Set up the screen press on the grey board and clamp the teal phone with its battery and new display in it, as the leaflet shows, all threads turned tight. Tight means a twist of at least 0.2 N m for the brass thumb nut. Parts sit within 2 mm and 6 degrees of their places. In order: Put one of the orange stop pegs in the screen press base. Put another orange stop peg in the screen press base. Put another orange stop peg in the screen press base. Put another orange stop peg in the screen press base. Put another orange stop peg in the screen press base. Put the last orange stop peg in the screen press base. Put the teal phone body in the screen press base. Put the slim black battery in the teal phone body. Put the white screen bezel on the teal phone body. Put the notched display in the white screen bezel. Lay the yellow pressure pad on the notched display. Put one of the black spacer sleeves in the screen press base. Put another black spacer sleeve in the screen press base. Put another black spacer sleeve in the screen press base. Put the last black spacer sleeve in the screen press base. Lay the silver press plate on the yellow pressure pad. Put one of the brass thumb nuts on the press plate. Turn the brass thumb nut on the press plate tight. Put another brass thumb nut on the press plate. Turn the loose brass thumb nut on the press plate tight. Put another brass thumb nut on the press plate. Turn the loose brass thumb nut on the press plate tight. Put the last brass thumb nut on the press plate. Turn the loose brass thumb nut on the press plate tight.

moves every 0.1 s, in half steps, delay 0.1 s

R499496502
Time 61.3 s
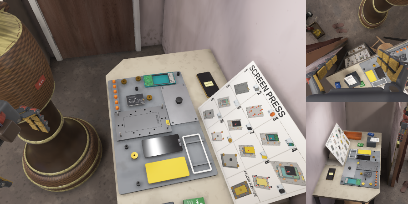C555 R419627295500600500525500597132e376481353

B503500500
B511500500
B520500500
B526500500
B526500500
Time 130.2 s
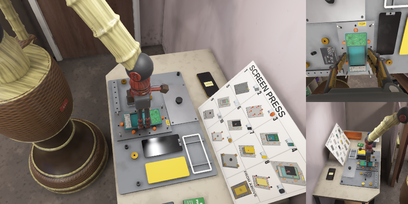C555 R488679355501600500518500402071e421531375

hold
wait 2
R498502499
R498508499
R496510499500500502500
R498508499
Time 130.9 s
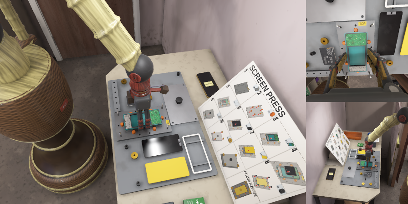C555 R488681355500600500518500402071e423532374

R498508500
R496510501
R498508499500500498500
R498506499
hold
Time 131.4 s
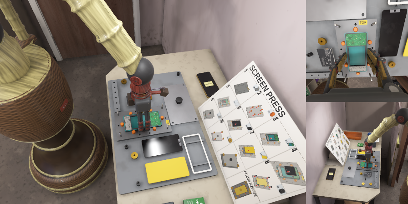C555 R488684355500600500518500402071e424534374

hold
R498498500500500500510
R498498500500500500508
hold
hold
hold
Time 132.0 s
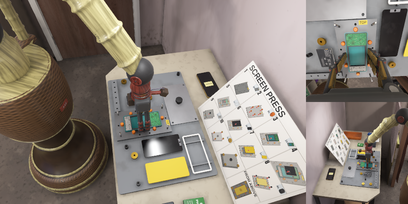C555 R488685355500600500518500402078e424534374

hold
hold
hold
R498480499
R497462503500500500487
R491452523
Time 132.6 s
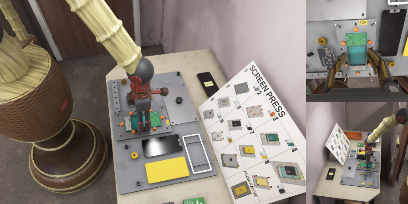C555 R488681355500600500518500402079e422532375

R480458551
R478472574
R474488585
R474500583
R477506572
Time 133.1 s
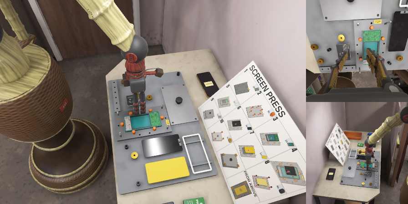C555 R483676374500600499518499402066e416526385

R481512554
R485516539
R489516523
R496512509
hold
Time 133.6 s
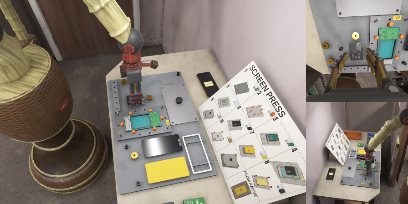C555 R480680383500600500518500402066e417527389

R498498499
hold
hold
hold
R498512500
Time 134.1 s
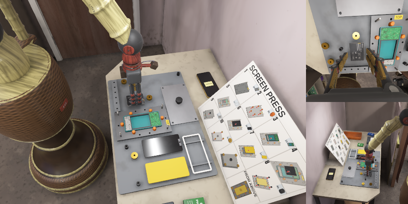C555 R480680383500600500518500402066e417527389

R498524500
R498524499
R500514498
R496506499
hold
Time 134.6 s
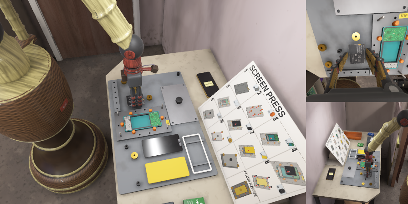C555 R480685383500600500518500402066e420530389

hold
R498496499500500500484
hold
hold
hold
hold
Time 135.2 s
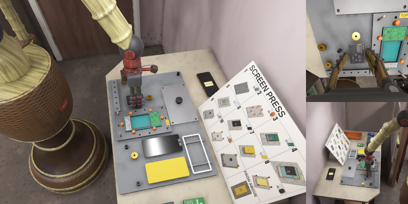C555 R480685383500600500518500402062e420530389

hold
hold
hold
R498496499500500500493
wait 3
R498498499500500498504
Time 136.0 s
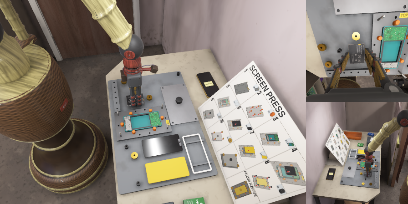C555 R480685383500600500518500402055e420530389

hold
hold
R498474499
R500454492
R508452459
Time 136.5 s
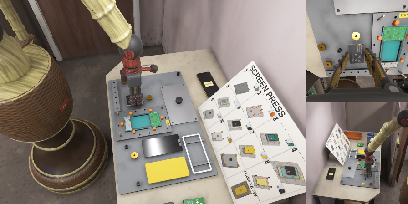C555 R480682383501600500518499402055e417527389

R515468422
R520484400
R519496398
R517502415
R512506435
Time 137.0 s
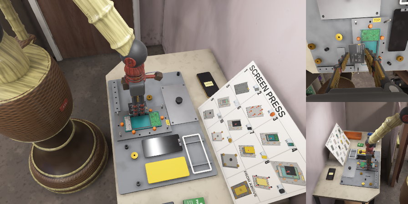C555 R484678362500600501518501402055e419528378

R505508462
R501508479
R500504492
hold
R498498500
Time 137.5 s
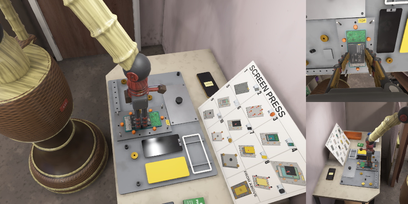C555 R486680355500600500518500402055e421531375

hold
hold
hold
R500504498
R500510498
R498508500
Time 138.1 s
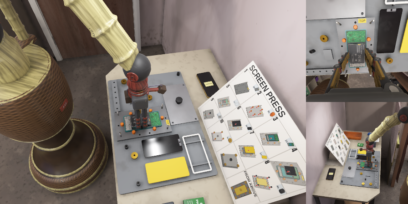C555 R486681355500600500518500402055e422532374

R498502500
hold
R498500499
hold
hold
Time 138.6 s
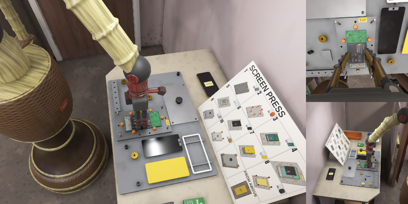C555 R486682355500600500518499402055e422532374

hold
R500494498
R500492498
hold
R498496500
R498500500
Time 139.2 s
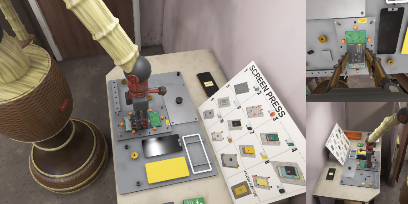C555 R486682355500600500518499402055e422532374

hold
R498500499
hold
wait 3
R498498499502500500510
R498498499502500500505
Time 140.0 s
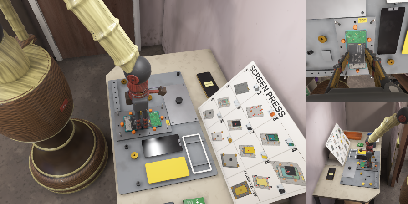C555 R486682355500600500518500402055e422532374

hold
hold
hold
hold
hold
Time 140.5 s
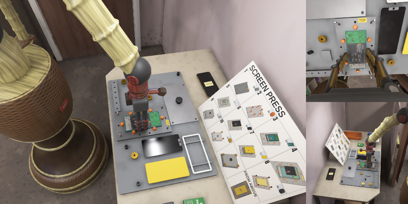C555 R486683355500600500518500402065e422532374

hold
hold
hold
R503478497500492500522
R512462491500480500500
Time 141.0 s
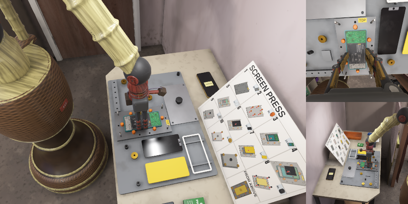C555 R487682355500600500520500402060e422532374

R541460475500464500500
R568476458500450500500
R588488447500444500500
R591496444500442500500
R591496444500442498500
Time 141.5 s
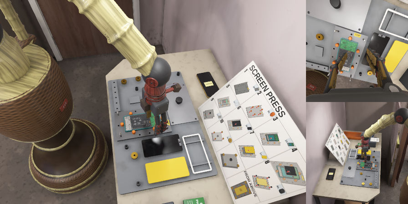C555 R505676344500600501559501419078e429538369

R587496445500442498500
R587496445500442498500
R588498447500442498500
R586500449500442498500
R577504454497442497500
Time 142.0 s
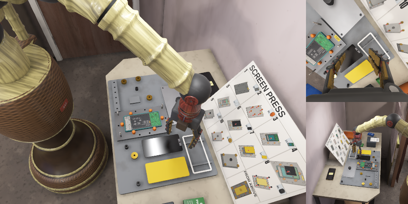C555 R529676330499600501592501461082e443555362

R562510461497442497500
R544514470500442498500
R525516483500444498500
R511512493499448496500
R502506500499466496500
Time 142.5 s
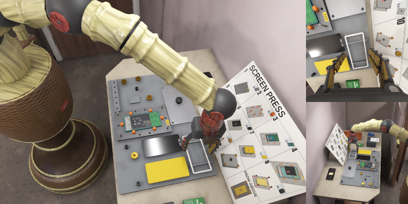C555 R540680323500600500599500512082e449567358

hold
R496498501500498500500
hold
hold
hold
hold
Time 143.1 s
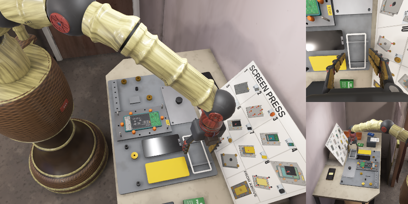C555 R540681323500600500598500518082e450568358

hold
R497496503
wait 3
R499512502
R499526502
R497528503
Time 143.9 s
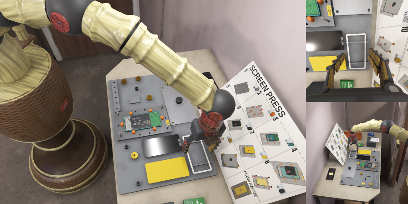C555 R540682324500600500598500518082e450569358

R498516500
R498504500
hold
hold
R498496500500500500485
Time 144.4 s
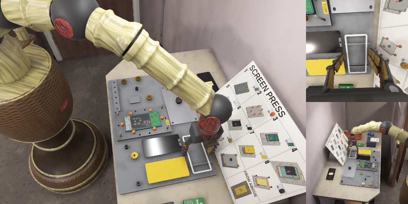C555 R540686324500600500598500518082e451571358

hold
hold
hold
hold
hold
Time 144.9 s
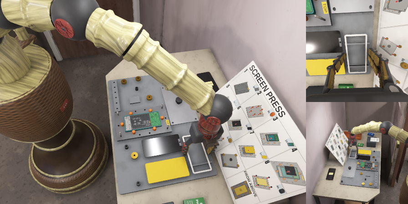C555 R540686324500600500598500518074e451571358

hold
hold
hold
R496496501500500500495
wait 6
R498474499
R494452501500496498500
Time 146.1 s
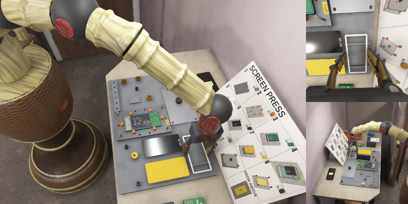C555 R540685324500600500598500518071e450570358

R478432512500480498500
R455434526500462500500
R436450539500450502500
R419474547500446502500
R414490551500446502500
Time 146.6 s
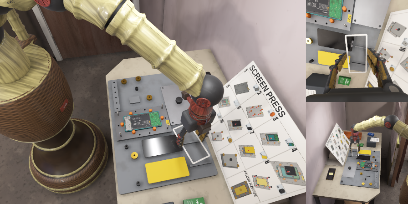C555 R528672331501600500587499550071e440551363

R413494549500446502500
R411498549500446502500
R412498551500446502500
R414496551500448502500
R414498551500448502500
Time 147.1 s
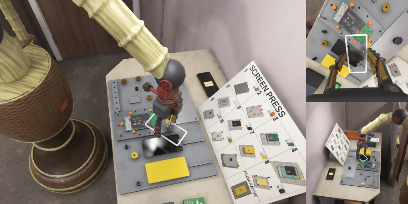C555 R505672344501600500552499585071e427536370

R415506548500446502500
R423514545500446502500
R439524534500448502500
R456530524500448502500
R476528512500446502500
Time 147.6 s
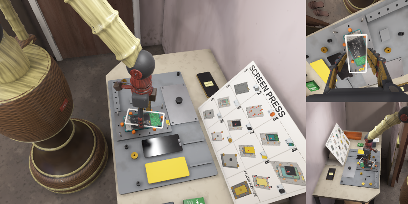C555 R488677355501600500506500600071e420530375

R491520504500450500500
R498508499500468500500
R496500499
R496496499
hold
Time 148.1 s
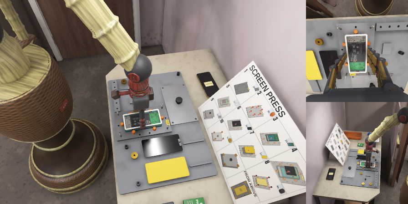C555 R487681355500600500482500598071e421531375

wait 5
R498498499
hold
hold
R500496498
hold
R498498499
R498504499
R498508499
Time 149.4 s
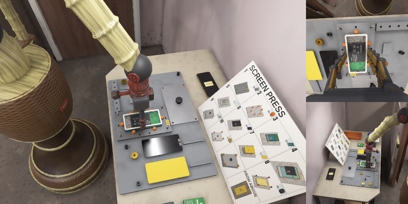C555 R487681355500600500482500598071e421532375

R498508500
R498506500
hold
hold
hold
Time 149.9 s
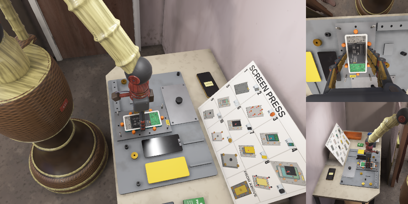C555 R487683355500600500482500598071e422533374

R498496499502500500510
R498496499502500500505
hold
hold
hold
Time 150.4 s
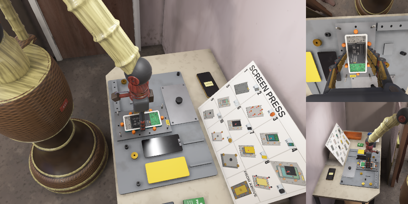C555 R487683355500600501482499598076e422533374

hold
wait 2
R503482495
R509468485
R526464464
R543472443
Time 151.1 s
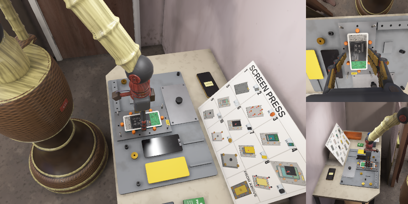C555 R489678352500600501482499598076e422532373

R556482430
R555494426
R551500433
R545504441498502499500
R534510454
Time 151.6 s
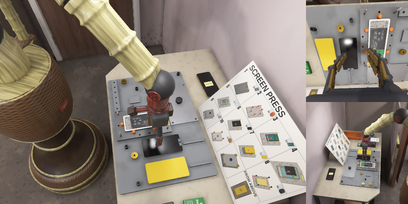C555 R504677334499600501482499598076e429540364

R525514467
R514514482
R504512493
hold
R498500500
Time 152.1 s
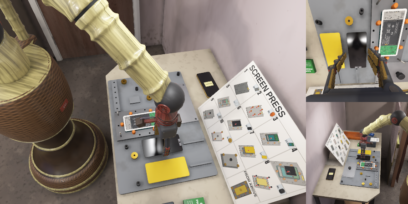C555 R508681329500600500483500598076e433545361

hold
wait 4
R499496502
hold
hold
hold
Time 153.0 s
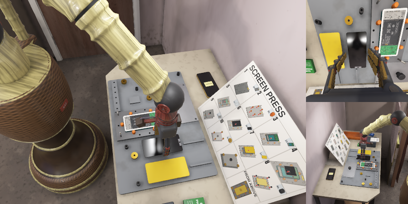C555 R508681329500600500483500598076e433545361

R496510501
R496522501
R496522501
R498512500
R498506499
R498504499
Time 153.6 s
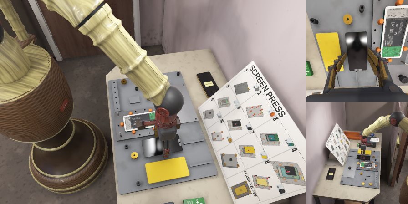C555 R508686329500600500483500598076e434548361

R498500499
hold
R498498500500500500491
Re512502497
hold
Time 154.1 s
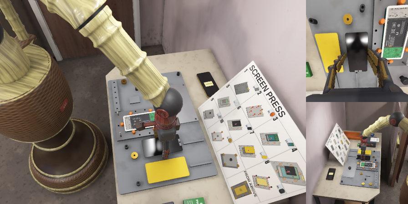C555 R508687329500600500483500598076e435548360

R498496500
hold
hold
R498496500500500498495
hold
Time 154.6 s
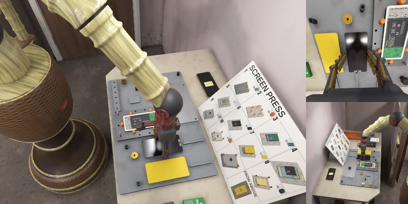C555 R508687329500600500483500598071e435547360

hold
R498474500
R495452503
R483432523
R464432546
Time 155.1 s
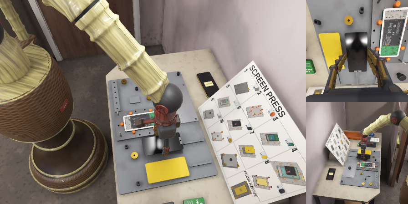C555 R506679331501600500483500598071e431542362

R449448567
R438474580
R439500584
R445512576
R457526557502498501500
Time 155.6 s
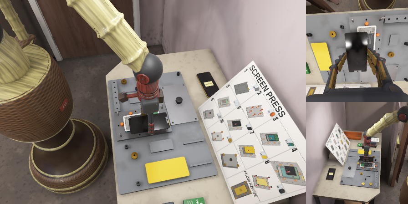C555 R492674350501600499483501598071e421530373

R470532537502498501500
R482528519
R491518506
R496506501
hold
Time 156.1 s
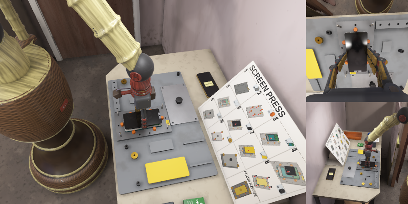C555 R488680356500600500482500598071e422532375

hold
R498498499
hold
hold
hold
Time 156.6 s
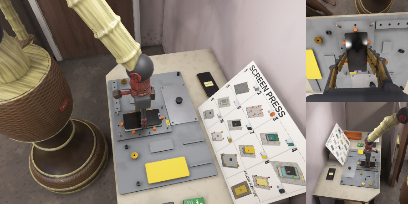C555 R488681356500600500482500598071e422532375

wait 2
R498502499
R498508499
R498510499
R498506499
hold
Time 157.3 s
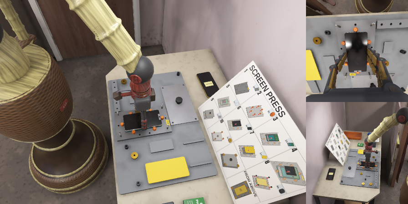C555 R488683355500600500482500598071e423533374

hold
hold
R498496500500500500510
R498496500500500500506
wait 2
R498498499
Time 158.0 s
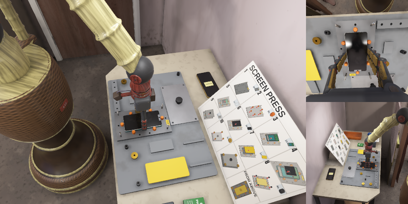C555 R488683356500600500482500598077e423533374

hold
hold
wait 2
R500478494500500500505
R508460482
R522458449
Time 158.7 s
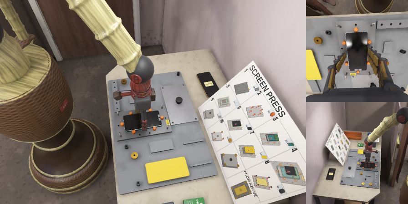C555 R489679354500600500482500598077e422531374

R535474419
R545488400
R546496397
R546496397
R545496400
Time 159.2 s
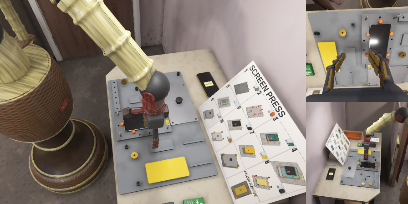C555 R501676330500600501482499598082e427538362

R541498403
R539502410
R533510426
R525516444
R515516469
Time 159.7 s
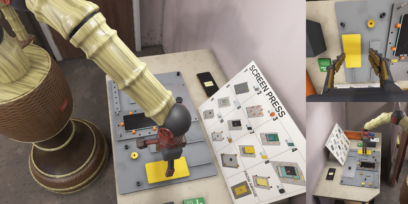C555 R511678308499600501482499598082e434551350

R505512488
R500506498
hold
hold
hold
hold
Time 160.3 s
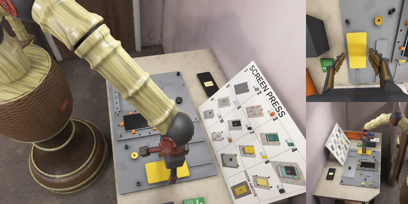C555 R512681306500600500482500598082e435553349

R499496502
hold
R499494504
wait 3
R498512500
R499526502
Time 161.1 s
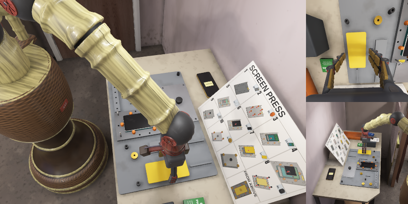C555 R512680306500600500482500598082e435553349

R497528503
R499516502
R498504500
hold
hold
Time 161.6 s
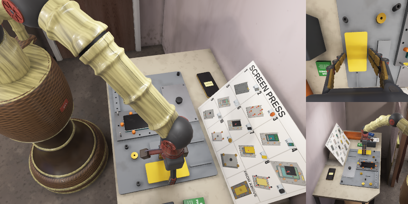C555 R512686306500600500482500598082e436556348

R499496502500502500485
hold
hold
hold
hold
